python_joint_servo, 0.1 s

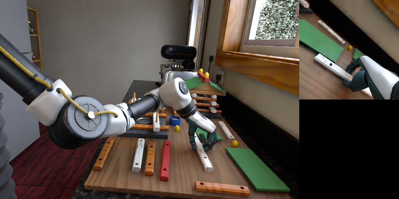R joints 19 37 72 2 -73 60, 466 -601 31, 1 -2 -100, 40 -92 3, 21, tips 15 28 125, 24 64 126, 7 64 126, -10 40 66, -22 39 59. Torso joints 460. Base. Camera -171 -662 366, 89 36 -28, 40 -92 6
arm.servo_j([0.329, 0.639, 1.255, 0.029, -1.272, 1.043])
arm.gripper.move(0.021)
arm.move_thumb(0.015, 0.028, 0.125)
arm.move_index(0.024, 0.064, 0.126)
arm.move_middle(0.007, 0.064, 0.126)
arm.move_ring(-0.010, 0.040, 0.066)
arm.move_little(-0.022, 0.039, 0.059)
torso.move(0.460)
base.move(0.000, 0.000, 0.000)

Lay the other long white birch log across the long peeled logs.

arm.servo_j([0.329, 0.638, 1.253, 0.028, -1.270, 1.043])
arm.gripper.move(0.005)
arm.move_thumb(0.016, 0.043, 0.120)
arm.move_index(0.023, 0.059, 0.124)
arm.move_middle(0.006, 0.059, 0.123)
arm.move_ring(-0.010, 0.041, 0.064)
arm.move_little(-0.021, 0.039, 0.057)
base.move(0.000, 0.000, 0.001)
